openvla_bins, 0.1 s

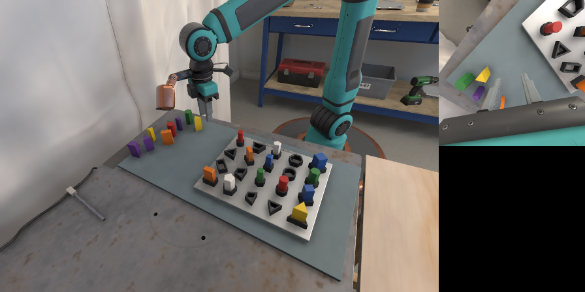R -45 -105 727, 6 76 65, 51 54 -67, 36. Camera 1244, -6 -75 -65

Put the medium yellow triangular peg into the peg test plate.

121 125 139 128 127 127 83
